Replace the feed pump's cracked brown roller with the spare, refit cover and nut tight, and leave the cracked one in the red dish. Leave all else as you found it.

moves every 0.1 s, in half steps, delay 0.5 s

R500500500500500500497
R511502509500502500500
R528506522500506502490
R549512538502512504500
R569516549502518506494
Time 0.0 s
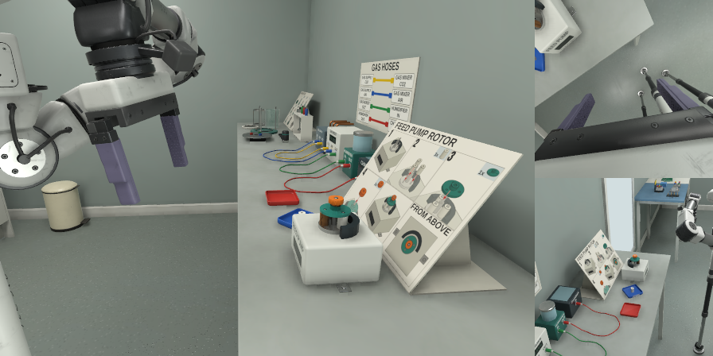C518 R465533346516599505477509403110e452490433

R580518558502520506500e498558534
R582520562500522506493e484538533
R584520564500522506500e478520526
R584520562502522506494e482514521
R584520562502522506500e491516513
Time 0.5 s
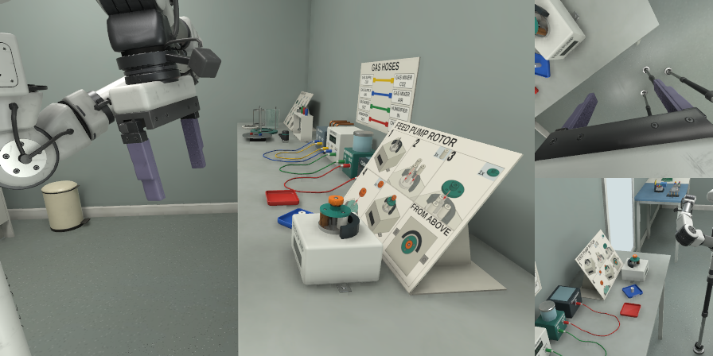C518 R475535353513599505469509405094e451497438

R586520562500520504493e495512508
R586520562500520504500e502510502
R584520562500522504494
R584522560500522506500
R584524560500522506494e515498487
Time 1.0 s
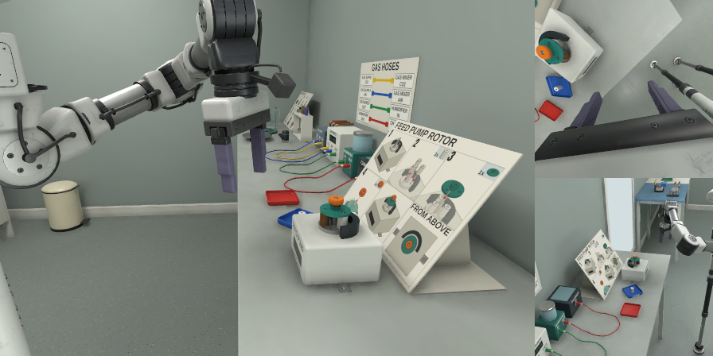C518 R494540368508600503452507412081e448504443

R584526560500520504500e517494483
R580528558500520502500
R565532545500516502500
R544532531500512502500
R523520514
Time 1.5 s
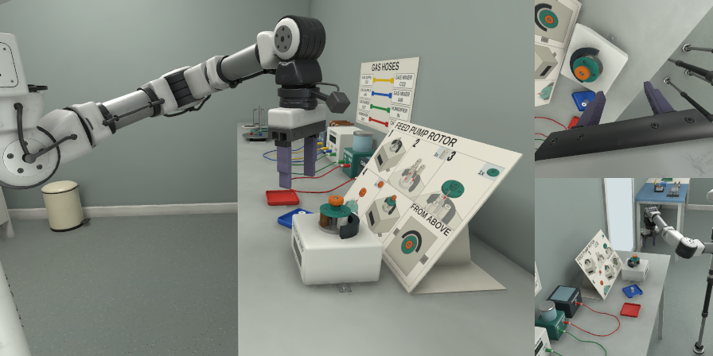C518 R517546385503600501436502423062e449509444

R510510505500502500497
R502502500500500500497
R500500498500500500497
R500498498500500498497
R500498498500500498497
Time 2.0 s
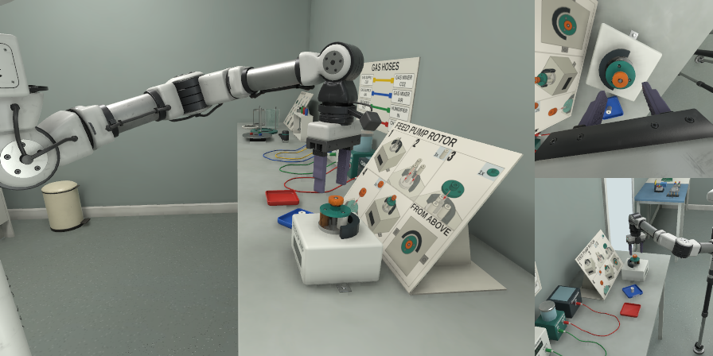C518 R533554397500600500426500433062e455512440

R500500500500500500500
hold
hold
hold
R505512490500500500489
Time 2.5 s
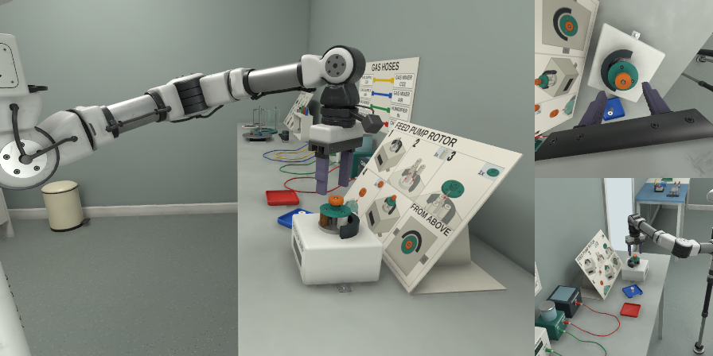C518 R534554397501600500426501433062e455512440

R511524483
R511532487
R504530496
R500518500
hold
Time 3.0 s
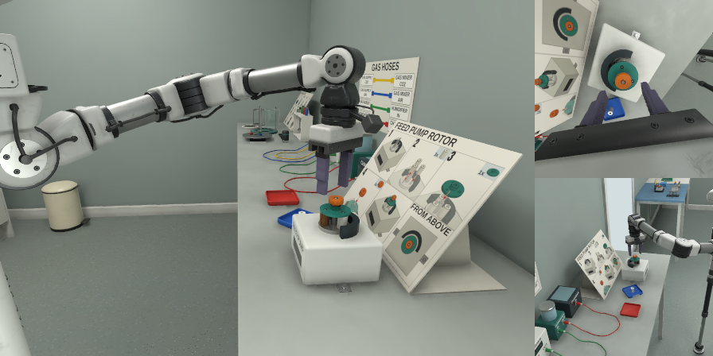C518 R534555397500600500426500433048e456512440

R500500500
R500500500500500500460
R500500500500500500460
R500500500500500500460
hold
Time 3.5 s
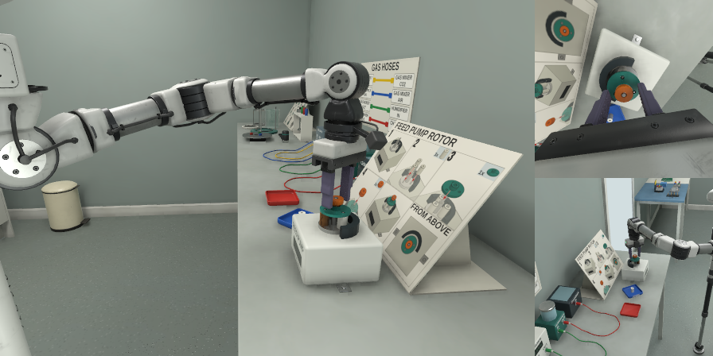C518 R536560395500600500426500433048e457515439

hold
R500500500500500500468
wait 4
R500500500500458500500
R500500500500414500500
R500498500500394500500
R500498500500394500500
R500498500502396500500
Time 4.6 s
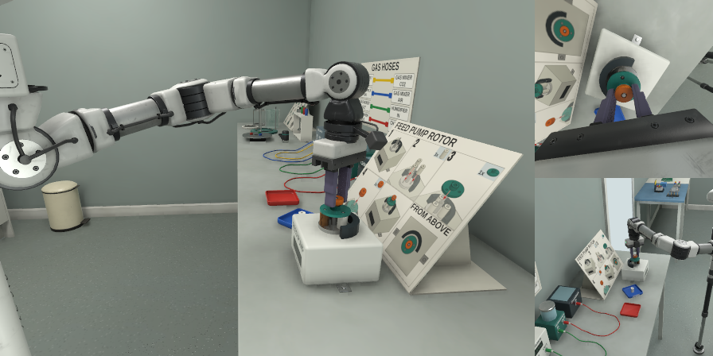C518 R536560395500600500426500433028e457515439

R500498500502396500500
R500498500502394500500
R500498500502394500500
R500498500502394500500
R498496500502394500500
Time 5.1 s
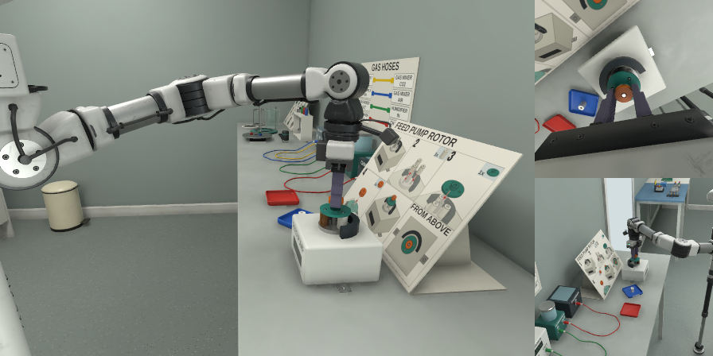C518 R536560395500600500494500400028e456511439

R500496500502394500500
R500496500502394500500
R500496500502394500500e500484494
R500496500502394502500
R500496500502394502500
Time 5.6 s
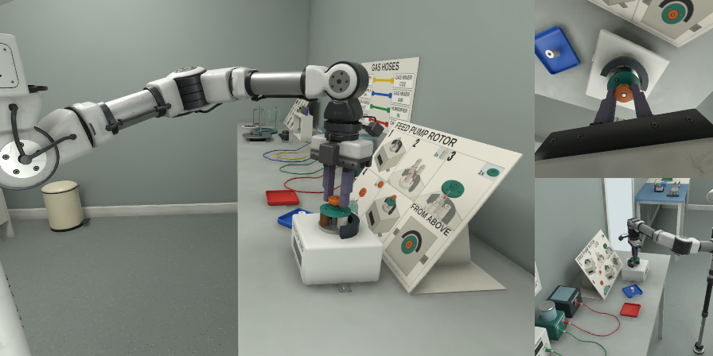C518 R536560395500600499578499438028e455507438

R500496500502402502500
R500496500502438502500
R500496500500476502500
hold
hold
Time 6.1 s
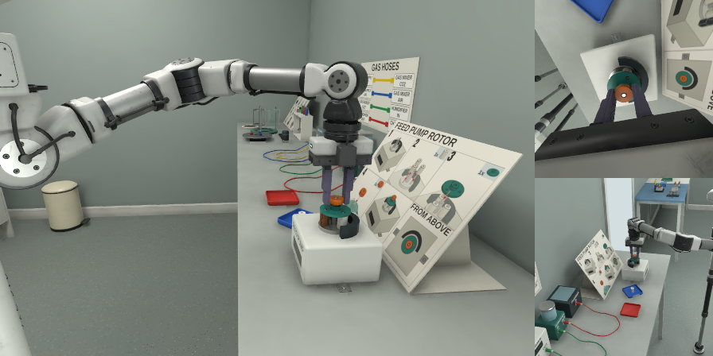C518 R536560395501600499598499520028e455503437

R500496500500500500510
hold
hold
hold
R500500500500508502500
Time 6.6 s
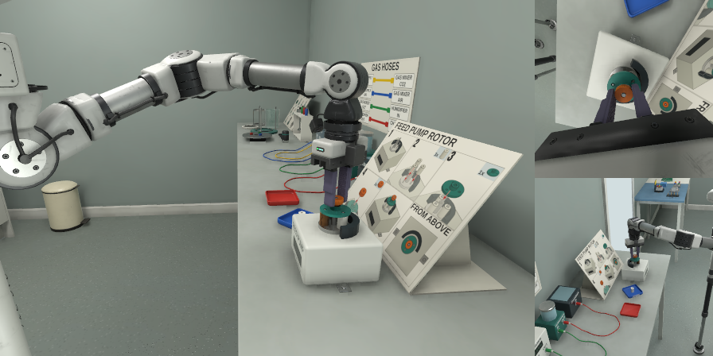C518 R536560395500600500578500562028e454500436

R500502500500546502500
R500502500500586500500
R500500500498606500500
R498500500498610500500
R500500500500610500500
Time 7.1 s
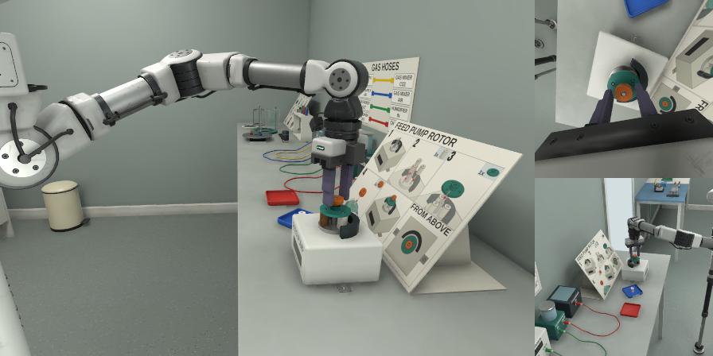C518 R536559395500600500579500561038e455500436

R500500500500610500500
R500500500500610500500
R500500500500612500500
R500502500500612500500
R500500498498610500500
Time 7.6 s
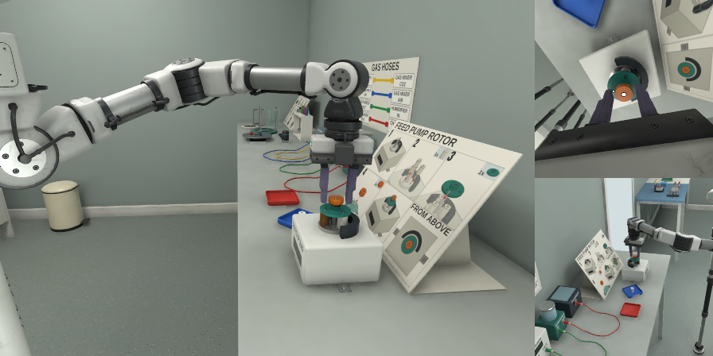C518 R535560395500600500597500476038e455505437

R500500500498610502500
R500500500500610502500
R502502500500610500500
R500500500500610500500e502522504
R500500500498612500500
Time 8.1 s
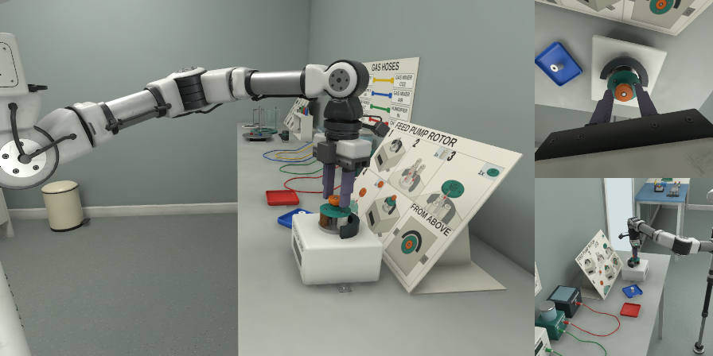C518 R535560395500600500531500405038e456510439

R500500500498612500500
R500500500500610500500
R500500500500610500500
R500502498500610500500
R500502500500610500500
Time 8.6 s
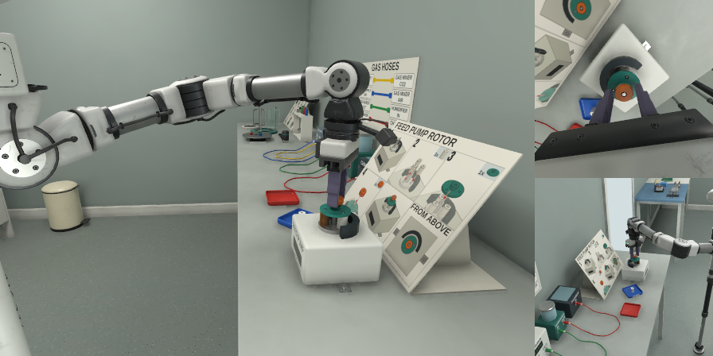C518 R535560395500600500444500417038e457513439

R500500500500610500500
R500500500500610502500
R500500500500612502500
R500500500500612500500
R500500500500610500500
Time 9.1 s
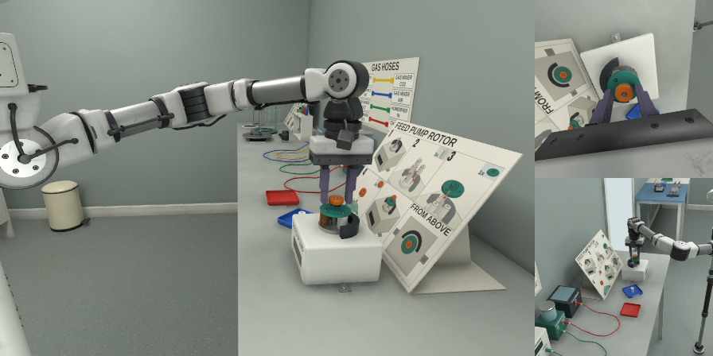C518 R535560395501600500401501513038e457517439

R500500500500610500500e502512500
R500500500500610500500
R500502500500604502500
R500500500500566502500
R500500500500526500500
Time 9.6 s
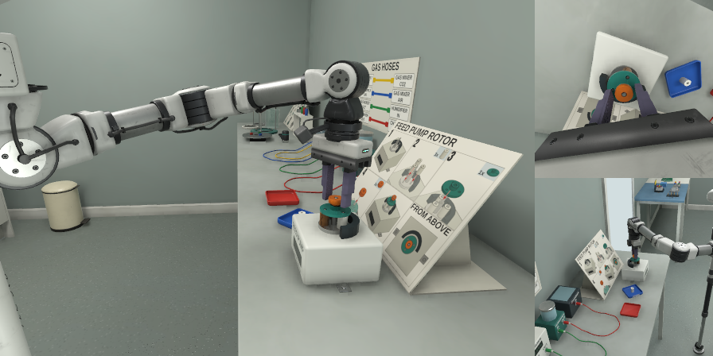C518 R535560395500600500458500591038e458519439

R500500500
R500500500500500500461
hold
hold
hold
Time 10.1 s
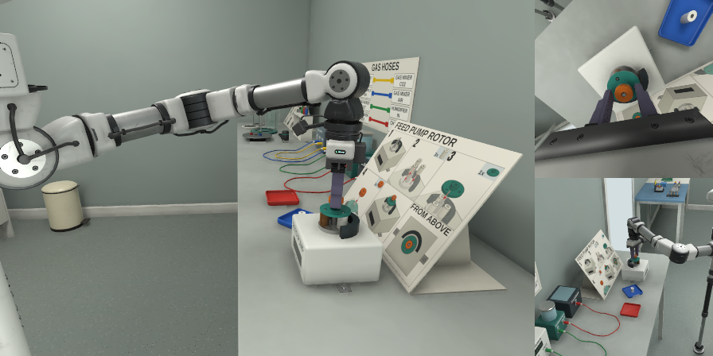C518 R535560395500600500527500596038e458521439

hold
hold
R500500500500492500500
R500500500500454500500
R500500500500414500500e496476500
R500500500500392500500
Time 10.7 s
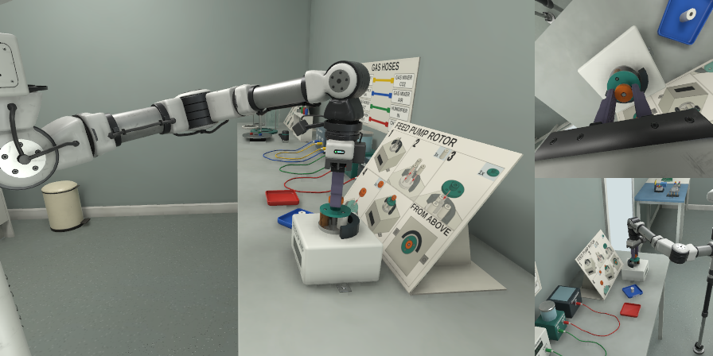C518 R535560395500600500527500596028e458521439

R500500500500388498500
R500500500502388498500e498480498
R500500500502390500500
R500498500502388500500
R500498500502388500500
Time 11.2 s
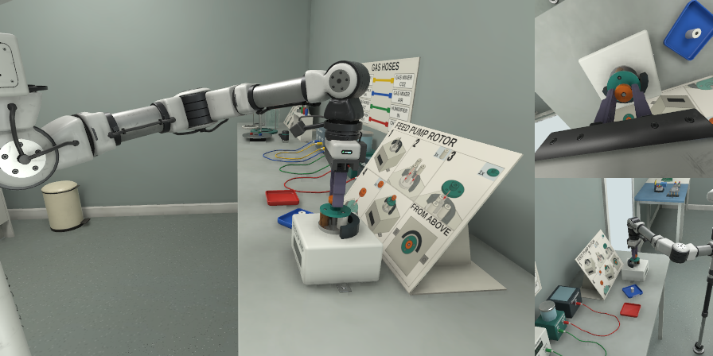C518 R535560395500600500495500600028e458519439

R500498500502388500500
R500498500502388500500
R500498500502388500500
R500498500502388500500
R500498500502388500500
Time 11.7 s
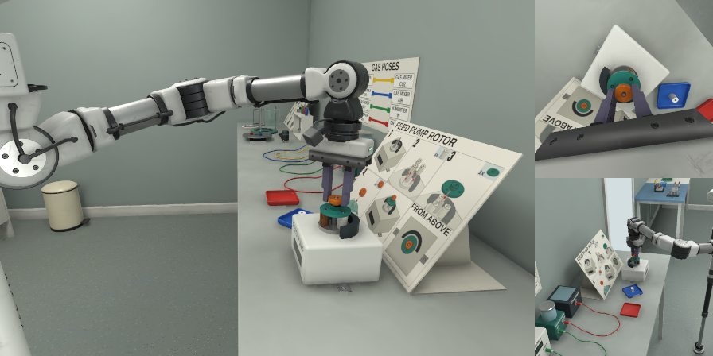C518 R535560395500600500413500549028e457514439

R500498500502388500500e500492496
R500498500500388500500
R500498500500388500500
R500498500502388500500
R500498500502390500500
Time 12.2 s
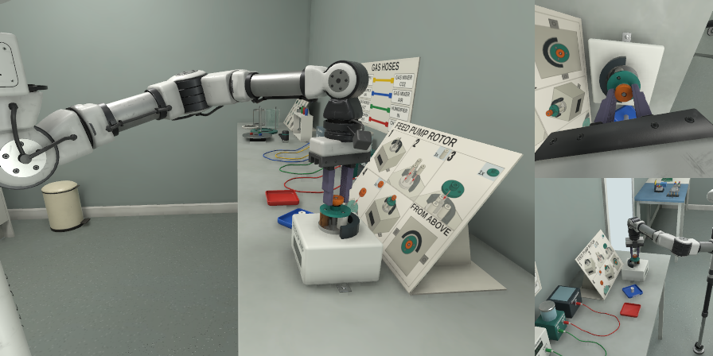C518 R535560395500600500418500442028e456509438

R500498500502390500500
R500498500502388500500
R500496500502388500500
R500496502502388500500e498486496
R500496502502388500500e502496498
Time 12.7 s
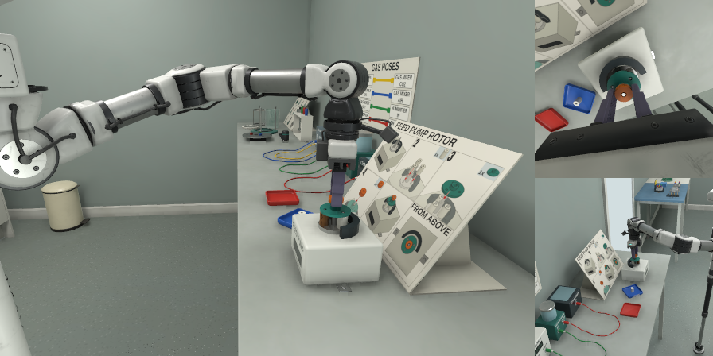C518 R535560395500600500506500400028e455505438

R500496502502388500500e504506500
R500496502502388502500
R500496502502388502500
R500496502502388502500e501480490
R500496502502396502500
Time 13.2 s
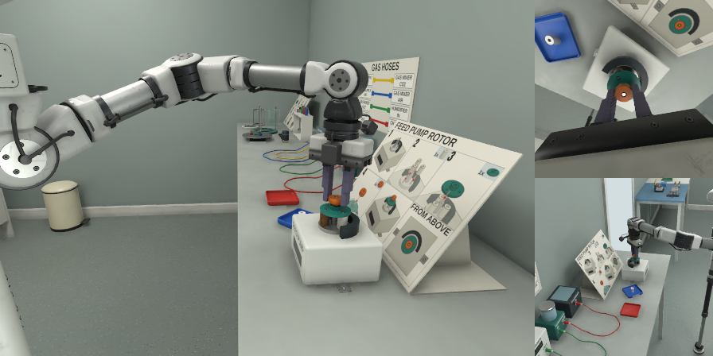C518 R536560395501600499583499444028e454502437

R500496502502434502500
R500496502502474502500
hold
hold
R500496502500500502510
